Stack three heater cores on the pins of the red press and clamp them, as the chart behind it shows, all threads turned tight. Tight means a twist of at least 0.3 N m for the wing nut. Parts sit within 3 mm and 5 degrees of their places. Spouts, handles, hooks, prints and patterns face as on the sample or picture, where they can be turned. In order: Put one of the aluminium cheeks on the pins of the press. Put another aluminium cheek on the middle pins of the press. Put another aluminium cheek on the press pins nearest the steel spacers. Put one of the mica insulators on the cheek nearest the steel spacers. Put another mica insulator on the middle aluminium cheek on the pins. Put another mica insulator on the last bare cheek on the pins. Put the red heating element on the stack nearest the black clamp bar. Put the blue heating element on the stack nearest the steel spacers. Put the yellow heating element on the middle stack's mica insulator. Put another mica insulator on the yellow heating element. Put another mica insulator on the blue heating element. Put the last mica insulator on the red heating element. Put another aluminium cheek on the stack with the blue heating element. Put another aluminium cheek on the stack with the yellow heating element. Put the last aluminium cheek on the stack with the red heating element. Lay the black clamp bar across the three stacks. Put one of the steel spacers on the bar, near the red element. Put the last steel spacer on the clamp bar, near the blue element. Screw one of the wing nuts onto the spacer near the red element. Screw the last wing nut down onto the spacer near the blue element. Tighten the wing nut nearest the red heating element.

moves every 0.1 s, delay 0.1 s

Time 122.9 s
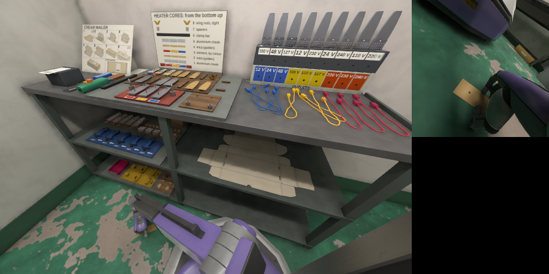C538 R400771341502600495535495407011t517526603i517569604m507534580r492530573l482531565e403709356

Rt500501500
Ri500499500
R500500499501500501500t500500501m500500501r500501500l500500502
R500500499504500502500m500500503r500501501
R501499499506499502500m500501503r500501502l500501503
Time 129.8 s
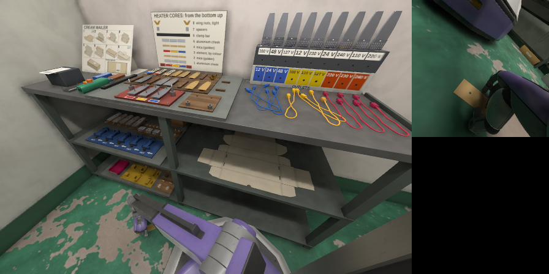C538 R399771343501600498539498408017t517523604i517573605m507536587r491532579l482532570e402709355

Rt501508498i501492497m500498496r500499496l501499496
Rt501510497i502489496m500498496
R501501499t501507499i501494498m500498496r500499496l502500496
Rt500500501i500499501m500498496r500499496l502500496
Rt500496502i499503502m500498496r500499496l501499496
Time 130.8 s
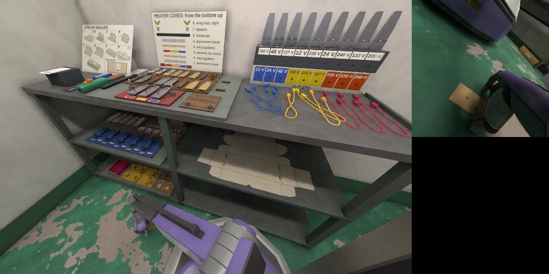C538 R400771342501600497539497408016t517523604i517572605m506536586r491531576l482532567e402709355

R500500500i500499500l500501504
R500500500r500500501
Rt501500500l500500502
hold
Rt501501500
Rt500501500
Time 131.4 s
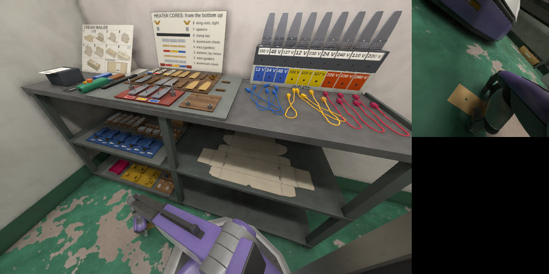C538 R400771342501600498539497408017t517522605i517572605m506536586r491532579l482532570e402708355

Rt500502500
hold
Rt500501500
Rt500501500
hold
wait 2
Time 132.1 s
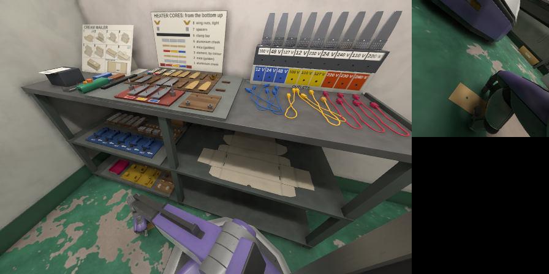C538 R400771342501600497539497408015t517524604i517572605m506536586r491532579l482532570e402709355

R500497500t500497501i500503500
R500495500t500496501
R499495501
R499497503499499500500t500499500
R498499504498499499500
R498499505497499499500
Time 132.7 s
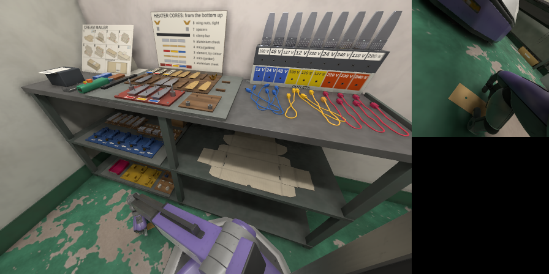C538 R399770343502600496540496409019t517521605i517575605m506536586r491532579l482532570e401708357

R498500505497499499500
R498500504497499499500
R498501503498499499500
R499501503
R499502502499499500500
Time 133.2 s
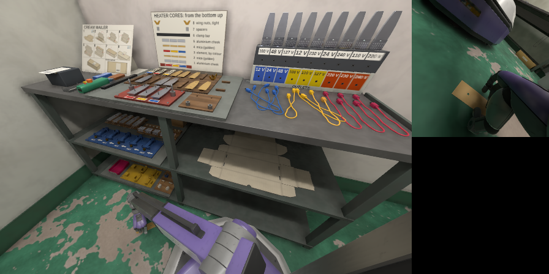C538 R398770345504600492541491409019t517521605i517575605m506536586r491532579l482532570e399709359

R500503501
R500503500
R500504499t499500500
hold
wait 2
R500503499503500501500t499499501
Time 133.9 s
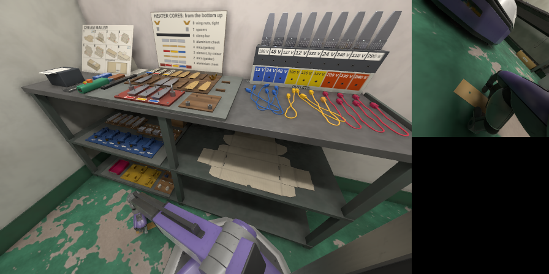C538 R398771345503600492542492410018t517522604i517575605m506536586r491532579l482532570e399710360

R500503499505500502500t500501500i500498500
R500503499504500502500i500499500
Rm500500499r500499498l500500499
Rt500501500i500499500r500499497l501500499
Rm500499498l501500499
hold
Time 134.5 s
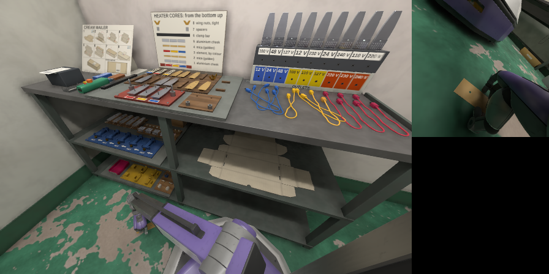C538 R398771346501600497542497409017t517522604i517574605m506536585r492531577l482532569e400709358

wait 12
R500501500
hold
hold
hold
hold
hold
R500500499
hold
hold
R500499500t500501500r500500498
R500498500
hold
R500497500t500501500
hold
Ri500499500m500501502r500500502l500501502
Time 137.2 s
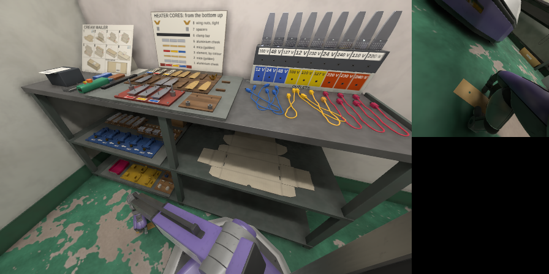C538 R398771345501600497542497409015t517524604i517573605m506535584r492531576l482532569e400708358

Rm500501501r500500501l500500501
R500499500r500500499
Ri500499500m500500499
Rm500501501r500500501l500500501
Rt500501500m500500501r499500500
hold
R500500499t500499500i500501500
Rt500498500m500500501r501500500
Rt499497501i499502500l501501501
R501500500
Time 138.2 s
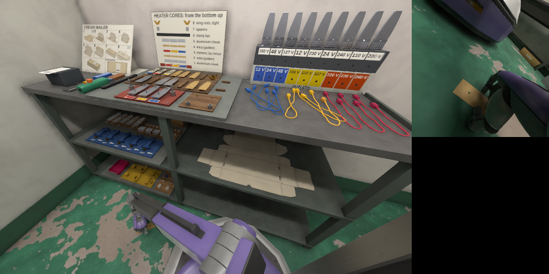C538 R398771345501600497542497409016t517523604i517572606m506536586r491531578l481532570e400708358

R501501500t500499500
R500501500r499500500
hold
R500500500
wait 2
Rt500503500i500496500
Rt500501500i500498500m500500499r500500499l501500500
Ri500498499m500500498r500499497l501500498
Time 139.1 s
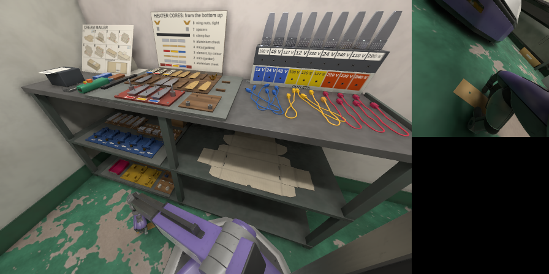C538 R398771345501600497542497409017t517522604i517573606m506536587r491531578l482532571e400709358

Rt500501499m500499497
Rr500499497
Rt500501500i500499500l501500499
Rm500500499r500500498
Rt500501500
Ri500499500
Rl501500500
hold
Ri500499500
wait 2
Rt500501500i500499500
R500499500
R500498500
Ri500498500
R500498500
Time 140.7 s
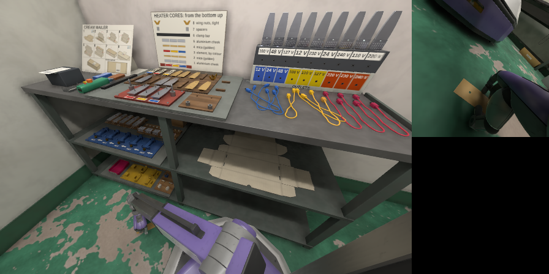C538 R398771345501600497542497409012t517526604i517570605m506535583r491531575l482532567e400709358

R500498500t501500500i500499500m500501503r500501503l500501504
R500497500
R500497500m500501503l500501502
Rm500501502l500500501
hold
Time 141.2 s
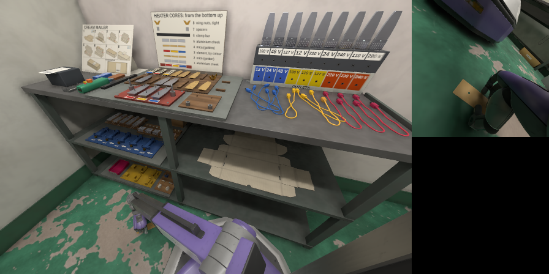C538 R398770345501600497542497409011t518526604i517569605m506536586r491532578l482533570e400708358

R500499500
Rt500498500i500502500l501500500
R500497500t499495501i499506500
R500496500
R500495500500502500500t499497501
R500497500501505501500
R500497500501509501500
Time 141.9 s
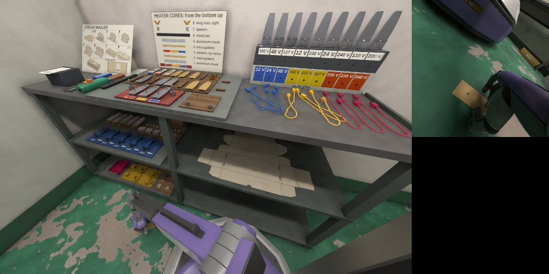C538 R398769345501600497540497409019t517521605i517575605m506536587r491532578l482532570e401707358

R500497500501513502500
R500496500501517503500
R501496500503519503500
R501495501504520503500
R500495500504521504500
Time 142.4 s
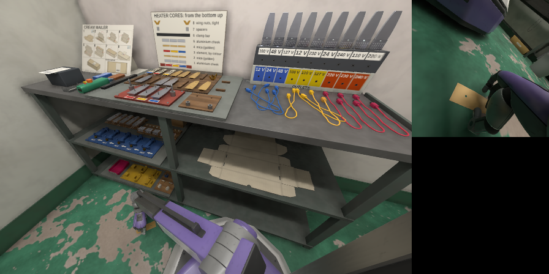C538 R398768345498600500520500402020t517521605i517575605m506536587r491532578l482532570e407705359

R500496500504521504500
R501496500505520504500
R500496501506520504500
R500495500507520503500
R500496500507520503500
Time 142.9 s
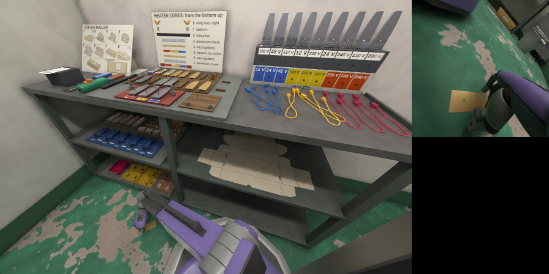C538 R398766346494599511482509402020t517521605i517575605m506536587r491532578l482532570e420700354

R500496499507519502500
R500497500507520502500
R500497500508520501500
R501497500508520501500
R501497499508519501500
